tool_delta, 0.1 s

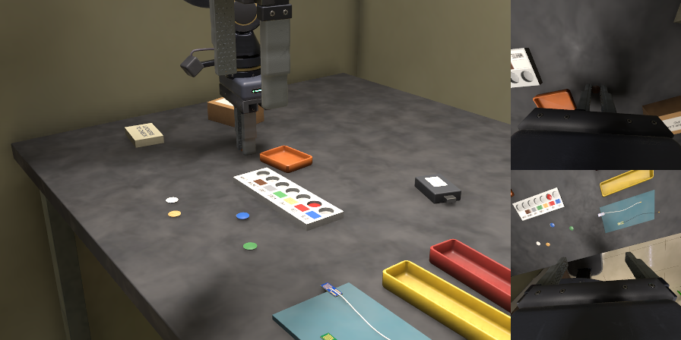R -11 153 567, 0 100 0, 38 0 -93, 110. L -26 381 986, 0 100 0, -38 0 93, 16. Camera 393, -1 40 92, 100 3 0

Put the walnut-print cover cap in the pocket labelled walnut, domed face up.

R500500500 L500499499500500500496
